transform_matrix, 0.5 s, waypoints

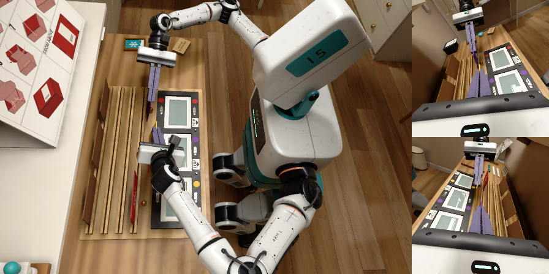R 482 -133 148, 11 85 -52, 98 0 20, 2. L 460 -2 148, 16 -84 -52, -96 -2 -27, 2. Base. Camera 400 493 1018, -10 -48 -87, -99 3 10
right matrix: -0.165 0.981 0.105 0.482 0.533 -0.001 0.846 -0.133 0.830 0.196 -0.523 0.148; gripper: 0.002
left matrix: -0.222 -0.961 0.164 0.460 -0.543 -0.018 -0.840 -0.002 0.810 -0.275 -0.518 0.148; gripper: 0.002
base: 0.000 0.000 0.000

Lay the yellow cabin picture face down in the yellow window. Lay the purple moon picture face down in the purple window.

right matrix: -0.320 0.924 0.212 0.427 0.563 0.006 0.826 -0.038 0.762 0.383 -0.522 0.143; gripper: 0.000
left matrix: -0.347 -0.903 0.255 0.408 -0.577 -0.009 -0.816 0.096 0.739 -0.430 -0.518 0.141; gripper: 0.000
